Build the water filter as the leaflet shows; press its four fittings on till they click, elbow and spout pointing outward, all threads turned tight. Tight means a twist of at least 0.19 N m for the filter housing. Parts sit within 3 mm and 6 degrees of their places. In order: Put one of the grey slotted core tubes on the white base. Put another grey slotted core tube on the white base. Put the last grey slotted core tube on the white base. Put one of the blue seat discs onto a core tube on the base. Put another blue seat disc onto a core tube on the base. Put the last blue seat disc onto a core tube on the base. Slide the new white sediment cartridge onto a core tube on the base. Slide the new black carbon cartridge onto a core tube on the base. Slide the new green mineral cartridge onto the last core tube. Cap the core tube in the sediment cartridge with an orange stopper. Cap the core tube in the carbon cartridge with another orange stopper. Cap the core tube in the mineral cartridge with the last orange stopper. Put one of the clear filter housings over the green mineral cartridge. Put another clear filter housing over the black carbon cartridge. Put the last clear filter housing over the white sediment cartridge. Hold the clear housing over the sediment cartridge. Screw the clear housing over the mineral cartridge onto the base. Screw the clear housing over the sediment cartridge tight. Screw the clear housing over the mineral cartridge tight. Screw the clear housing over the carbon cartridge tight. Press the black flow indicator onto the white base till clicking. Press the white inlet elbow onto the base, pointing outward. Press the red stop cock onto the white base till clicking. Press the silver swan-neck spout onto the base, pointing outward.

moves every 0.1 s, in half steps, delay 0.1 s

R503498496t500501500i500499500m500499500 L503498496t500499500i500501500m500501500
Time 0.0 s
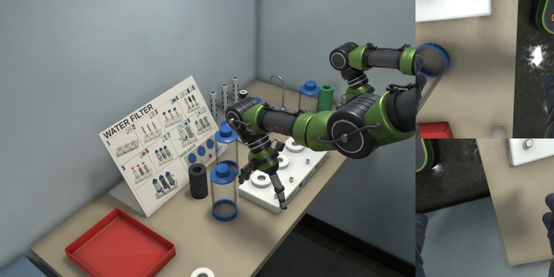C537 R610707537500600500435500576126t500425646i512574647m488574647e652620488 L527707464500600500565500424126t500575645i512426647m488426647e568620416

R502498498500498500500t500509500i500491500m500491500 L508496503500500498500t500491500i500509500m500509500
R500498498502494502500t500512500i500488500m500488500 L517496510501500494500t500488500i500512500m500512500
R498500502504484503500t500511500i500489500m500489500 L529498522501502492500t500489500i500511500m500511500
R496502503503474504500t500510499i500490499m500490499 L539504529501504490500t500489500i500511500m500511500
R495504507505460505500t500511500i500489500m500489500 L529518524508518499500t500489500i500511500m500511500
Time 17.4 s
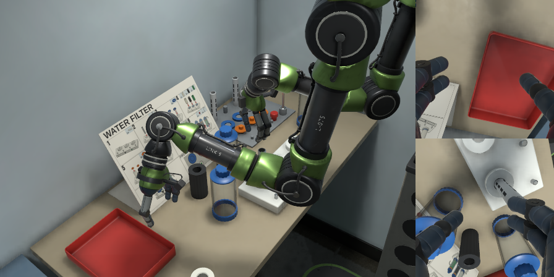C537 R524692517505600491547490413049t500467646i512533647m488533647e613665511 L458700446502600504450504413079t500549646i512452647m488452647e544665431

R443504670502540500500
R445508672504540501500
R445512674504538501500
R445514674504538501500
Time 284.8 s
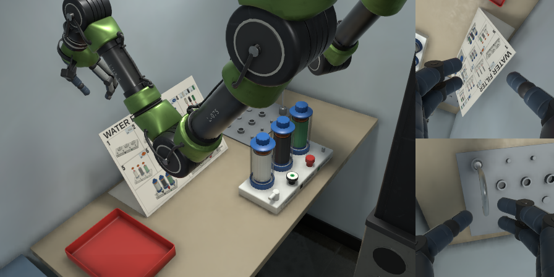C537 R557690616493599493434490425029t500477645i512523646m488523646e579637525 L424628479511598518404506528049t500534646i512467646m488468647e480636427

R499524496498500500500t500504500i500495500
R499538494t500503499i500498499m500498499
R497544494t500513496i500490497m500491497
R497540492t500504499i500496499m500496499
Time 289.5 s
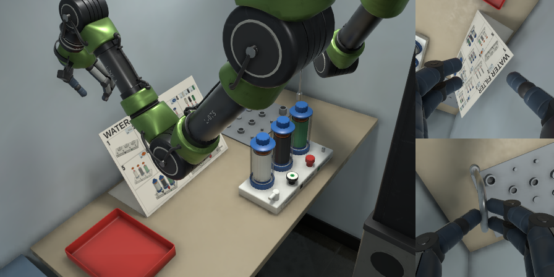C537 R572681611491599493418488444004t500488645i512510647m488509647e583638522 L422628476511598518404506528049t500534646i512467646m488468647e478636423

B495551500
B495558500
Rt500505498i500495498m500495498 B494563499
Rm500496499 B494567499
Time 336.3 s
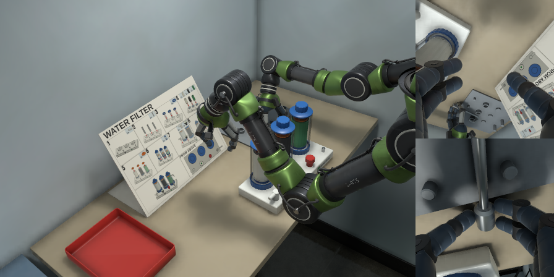C537 R554738580529594480575491566020t500481644i512518645m488519646e614671544 L498689498512598518405506530049t500534646i512467646m488468647e554696445

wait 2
Ri500505502
hold
Rt500501500i500505502
Rt500500502i500500502m500497501
Ri500497501m500496501
Rt500499501i500496500
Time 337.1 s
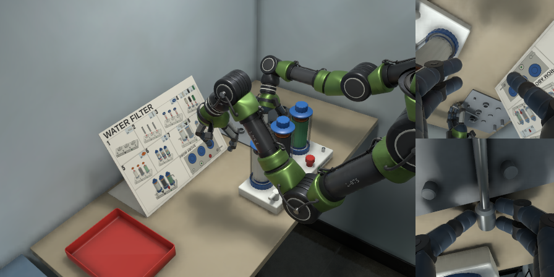C537 R554738580529594481574490566020t500482644i512519646m488519646e613671544 L498689498512598518405506530049t500534646i512467646m488468647e554696445

Rt500497501i500498500m500499500
Rt500509497i500494498m500493497
Rt500518492i500487495m500486494
Rt500525488i500481492m500481492
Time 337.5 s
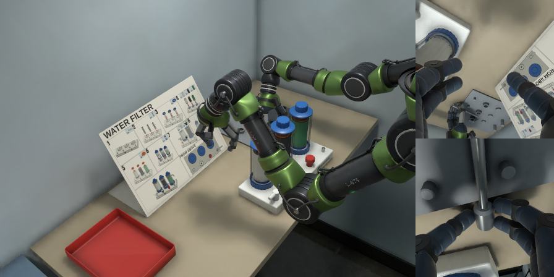C537 R554738581529594481574490566018t500481645i512518646m488516647e614671544 L498689498512598518405506530049t500534646i512467646m488468647e554696445

Rt500522489
Rt500521490m500481492
hold
Rt500520491
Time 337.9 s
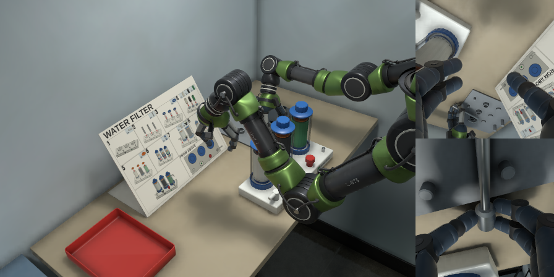C537 R554738581529594481574490566014t500485643i512517646m488516646e614671544 L498689498512598518405506530049t500534646i512467646m488468647e554696445

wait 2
R503502496500500500500
R503500496502500502500
R503498494505500505500
R501498494507498507500
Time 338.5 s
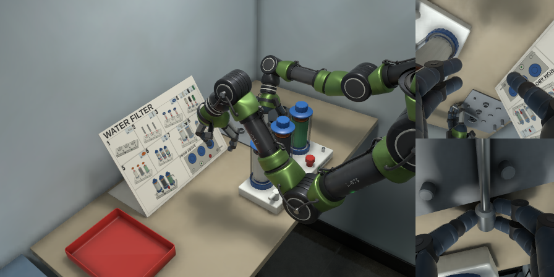C537 R554738581529594482575490566014t500485643i512517646m488516646e614671544 L498689498512598518405506530049t500534646i512467646m488468647e554696445

R501496494511498511500
R501494494512498514500t500518493i500483494m500482493
R503490494516498516500t500515494i500485494m500484493
R505488495520498519500t500513495i500487495m500486494
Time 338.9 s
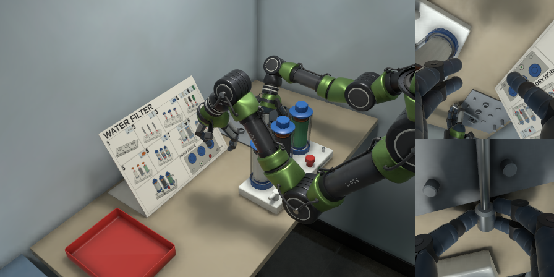C537 R554738580524596487574490566015t500485644i512517646m488516646e617678541 L498689498512598518405506530049t500534646i512467646m488468647e554696445

R508486497523496521500
R512486498529496526500
R518482500532496530500
R526480503538496535500t500515494i500486494m500485494
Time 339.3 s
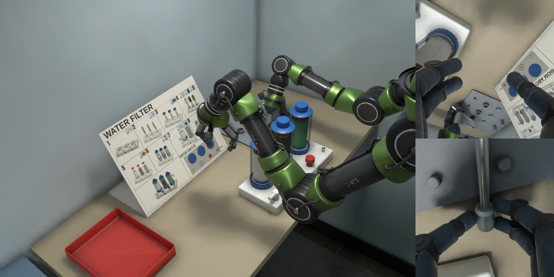C537 R554736580512599500574491566015t500484644i512517646m488516646e623688535 L498689498512598518405506530049t500534646i512467646m488468647e554696445

R534478504541496540500t500517493i500484494m500483493
R540478505545494542500t500519491i500482492m500481492
R546476504547494544500t500520491i500481492
R550476505549494545500
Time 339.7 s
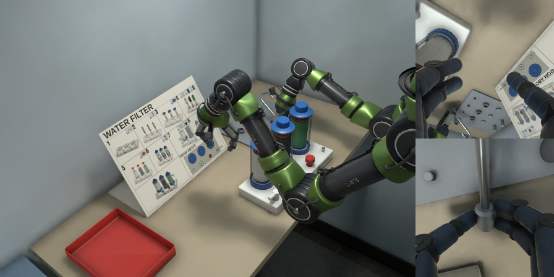C537 R558733582491597522575492566014t500485643i512517646m488516646e635700525 L498689498512598518405506530049t500534646i512467646m488468647e554696445

R552478501547494544500
R553480497545496542500
R553480495543496540500
R551482493539496537500
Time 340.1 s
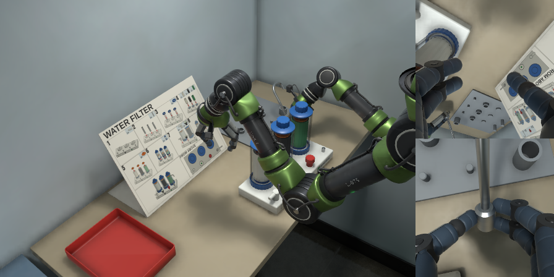C537 R566730583468584544574493567014t500485643i512517646m488516646e651710512 L498689498512598518405506530049t500534646i512467646m488468647e554696445

R547484492536496533500t500514495i500485495m500485494
R543486492532496530500t500515494i500485494m500484493
R537488493529498526500t500513495i500487495m500486494
R531490492523498521500m500486495
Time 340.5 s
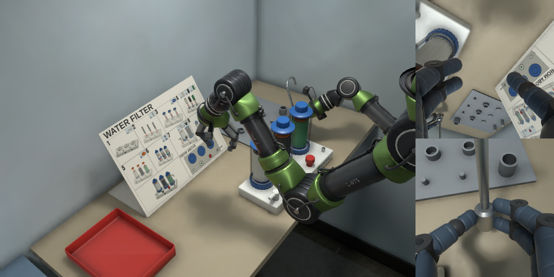C537 R572727582453567558574494567015t500484644i512517646m488516646e664714500 L498689498512598518405506530049t500534646i512467646m488468647e554696445

R523492493518498516500
R517494494513498512500
R510496497
R506498499
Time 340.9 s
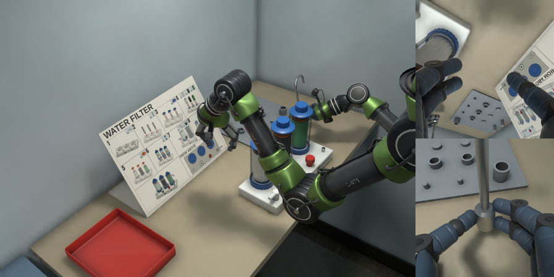C537 R576726581447557563574494567015t500484644i512517646m488516646e670715492 L498689498512598518405506530049t500534646i512467646m488468647e554696445

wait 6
R500500500
hold
hold
R500498498
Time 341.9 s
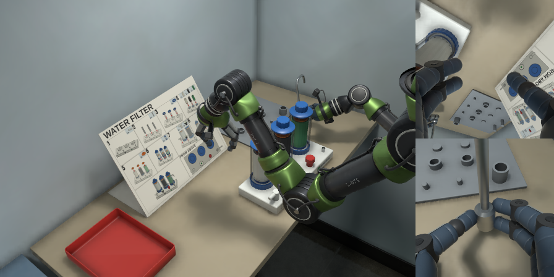C537 R576726581447556564574494567015t500484644i512517646m488516646e670715492 L498689498512598518405506530049t500534646i512467646m488468647e554696445

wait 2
R507494493502500500500
R516490484
R533486466504500499500
R545482449506500497500
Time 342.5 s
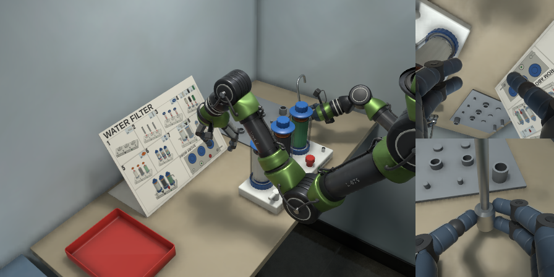C537 R577725580447555564574493567015t500484644i512517646m488516646e671715491 L498689498512598518405506530049t500534646i512467646m488468647e554696445

R555482431509500495500
R559482419509500495500
R554486408510500499500t500514495i500485494m500485494
R545488401510500503500t500516494i500484493m500483493
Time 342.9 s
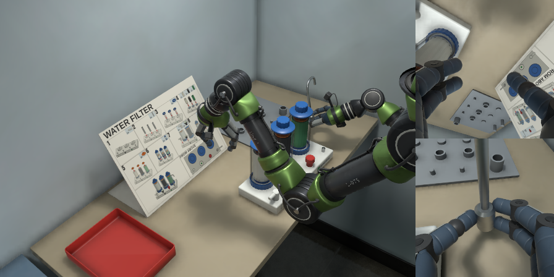C537 R585723570448554566574489567015t500484644i512517646m488516646e678714482 L498689498512598518405506530049t500534646i512467646m488468647e554696445

R532490395509498509500t500519492i500482492m500481492
R518490391508498515500t500520491i500481492m500481491
R506492392508498519500t500515494i500486494m500485494
R498496393507498521500t500513495i500487495m500487494
